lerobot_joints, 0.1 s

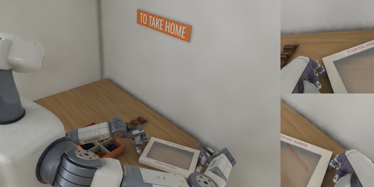R joints 59 47 -75 52 118 -40 -23, 671 -339 20, -8 42 -91, 98 21 1, 46, tips 13 5 125, 14 89 126, 7 43 74, -10 40 66, -22 39 59. L joints 32 2 -46 81 2 -64 70, 613 -70 20, 10 -41 -90, -98 -22 -1, 48, tips 14 -4 124, 15 -89 125, 6 -44 74, -10 -40 66, -22 -39 59. Torso joints 679. Base. Camera -210 -572 905, 72 47 -51, 56 -83 3
{"right_j1.pos": 59.0, "right_j2.pos": 46.7, "right_j3.pos": -74.8, "right_j4.pos": 52.2, "right_j5.pos": 118.0, "right_j6.pos": -40.0, "right_j7.pos": -23.0, "right_grip.pos": 48, "right_thumb_x.pos": 13.4, "right_thumb_y.pos": 4.7, "right_thumb_z.pos": 124.7, "right_index_x.pos": 14.3, "right_index_y.pos": 88.9, "right_index_z.pos": 125.6, "right_middle_x.pos": 6.5, "right_middle_y.pos": 43.5, "right_middle_z.pos": 74.0, "right_ring_x.pos": -9.9, "right_ring_y.pos": 40.2, "right_ring_z.pos": 66.1, "right_little_x.pos": -21.6, "right_little_y.pos": 39.4, "right_little_z.pos": 59.2, "left_j1.pos": 32.4, "left_j2.pos": 2.4, "left_j3.pos": -46.2, "left_j4.pos": 81.1, "left_j5.pos": 2.5, "left_j6.pos": -63.9, "left_j7.pos": 70.1, "left_grip.pos": 50, "left_thumb_x.pos": 13.6, "left_thumb_y.pos": -3.8, "left_thumb_z.pos": 124.3, "left_index_x.pos": 14.8, "left_index_y.pos": -89.0, "left_index_z.pos": 125.5, "left_middle_x.pos": 6.2, "left_middle_y.pos": -43.8, "left_middle_z.pos": 74.2, "left_ring_x.pos": -10.2, "left_ring_y.pos": -40.2, "left_ring_z.pos": 66.0, "left_little_x.pos": -21.6, "left_little_y.pos": -39.4, "left_little_z.pos": 59.2, "t1.pos": 679.3, "forward.pos": 0.0, "left.pos": 0.0, "turn_left.pos": 0.0}

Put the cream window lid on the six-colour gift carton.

{"right_j1.pos": 59.0, "right_j2.pos": 46.6, "right_j3.pos": -74.9, "right_j4.pos": 52.4, "right_j5.pos": 117.9, "right_j6.pos": -39.9, "right_j7.pos": -22.8, "right_grip.pos": 49, "right_thumb_x.pos": 14.7, "right_thumb_y.pos": 3.7, "right_thumb_z.pos": 124.7, "right_index_x.pos": 14.5, "right_index_y.pos": 88.9, "right_index_z.pos": 125.5, "right_middle_x.pos": 6.5, "right_middle_y.pos": 43.5, "right_middle_z.pos": 73.0, "right_ring_x.pos": -10.0, "right_ring_y.pos": 40.3, "right_ring_z.pos": 65.8, "right_little_x.pos": -20.6, "right_little_y.pos": 39.4, "right_little_z.pos": 58.2, "left_j1.pos": 32.4, "left_j2.pos": 2.3, "left_j3.pos": -46.3, "left_j4.pos": 81.0, "left_j5.pos": 2.3, "left_j6.pos": -63.8, "left_j7.pos": 70.3, "left_grip.pos": 50, "left_thumb_x.pos": 15.6, "left_thumb_y.pos": -4.8, "left_thumb_z.pos": 124.3, "left_index_x.pos": 15.2, "left_index_y.pos": -89.1, "left_index_z.pos": 125.5, "left_middle_x.pos": 6.3, "left_middle_y.pos": -43.7, "left_middle_z.pos": 73.6, "left_ring_x.pos": -10.2, "left_ring_y.pos": -40.2, "left_ring_z.pos": 65.8, "left_little_x.pos": -21.1, "left_little_y.pos": -39.5, "left_little_z.pos": 58.8, "t1.pos": 679.2, "forward.pos": 0.1, "left.pos": 0.2, "turn_left.pos": 0.0}
